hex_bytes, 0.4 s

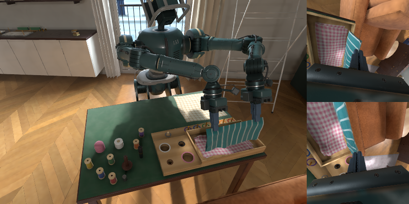R 225 486 467, 10 88 -46, 21 -47 -86, 2. L 403 482 510, 11 88 -46, 20 -48 -86, 2. Base. Camera 666, -2 61 80, 100 3 0

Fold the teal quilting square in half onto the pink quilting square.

83083381E7E080A801F8282C836823800800800F80800800800
